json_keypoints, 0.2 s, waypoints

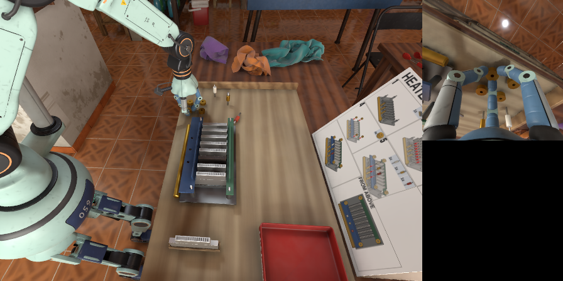R 353 338 33, 1 0 -100, 4 100 0, 19, tips 0 -18 146, 15 9 146, -15 8 146. Base. Camera 488 -250 566, -6 63 -77, 100 5 -3
{"arm": {"points": [351.7, 337.5, 152.9, 352.0, 318.6, 32.9, 353.6, 357.2, 33.0], "thumb": [0.0, -17.6, 146.3], "index": [15.0, 8.7, 146.0], "middle": [-14.8, 8.2, 146.3]}, "base": [0.0, 0.0, 0.000]}

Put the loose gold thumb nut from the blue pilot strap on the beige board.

{"arm": {"points": [351.6, 337.4, 152.8, 352.0, 319.2, 32.8, 353.5, 356.4, 32.9], "thumb": [0.0, -18.6, 146.3], "index": [16.0, 9.7, 146.0], "middle": [-15.8, 9.2, 146.3]}, "base": [0.0, 0.1, 0.000]}
